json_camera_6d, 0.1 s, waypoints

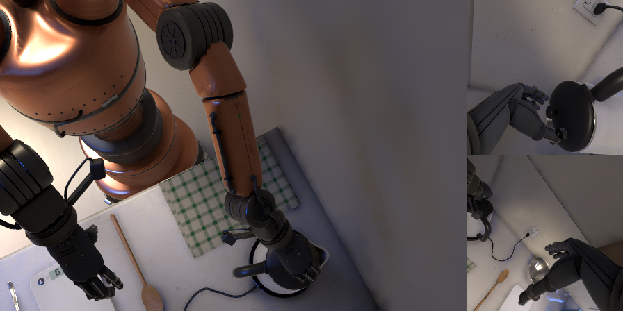R -205 162 626, 0 27 96, 44 86 -24, 81, tips 13 -10 103, 18 89 104, 3 90 105, -11 90 102. L 134 219 829, 33 22 92, -51 -78 37, 60, tips 13 -1 104, 17 -72 105, 4 -74 105, -11 -69 102. Camera 1102, 0 -27 -96
{"right": {"position": [-0.205, 0.162, 0.626], "rotation": [0.896, -0.428, 0.116, 0.444, 0.862, -0.243], "gripper": 0.081, "thumb": [0.013, -0.010, 0.103], "index": [0.018, 0.089, 0.104], "middle": [0.003, 0.090, 0.105], "ring": [-0.011, 0.090, 0.102]}, "left": {"position": [0.134, 0.219, 0.829], "rotation": [-0.796, 0.588, 0.143, -0.509, -0.779, 0.367], "gripper": 0.060, "thumb": [0.013, -0.001, 0.104], "index": [0.017, -0.072, 0.105], "middle": [0.004, -0.074, 0.105], "ring": [-0.011, -0.069, 0.102]}}

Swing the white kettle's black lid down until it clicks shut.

{"right": {"position": [-0.206, 0.162, 0.626], "rotation": [0.896, -0.428, 0.116, 0.444, 0.862, -0.244], "gripper": 0.081, "thumb": [0.013, -0.010, 0.103], "index": [0.018, 0.089, 0.104], "middle": [0.003, 0.090, 0.105], "ring": [-0.011, 0.090, 0.102]}, "left": {"position": [0.116, 0.196, 0.788], "rotation": [-0.794, 0.590, 0.147, -0.509, -0.777, 0.370], "gripper": 0.055, "thumb": [0.013, -0.005, 0.105], "index": [0.017, -0.073, 0.105], "middle": [0.004, -0.074, 0.106], "ring": [-0.011, -0.072, 0.103]}}
